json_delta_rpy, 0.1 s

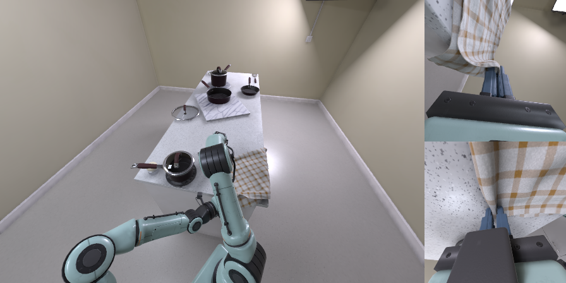R 346 -432 918, 5 21 -98, -96 27 0, 10. L 142 -354 966, -21 -94 -26, -6 -25 96, 5. Camera 10 -61 1623, 48 -54 -69, -75 -67 0

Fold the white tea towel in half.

{"right": {"grip": 0.06}, "left": {"position": {"x": 10.1, "y": -2.5, "z": -6.4}, "rotation": {"roll": 1.0, "pitch": -0.1, "yaw": -0.4}, "grip": 0.00}}
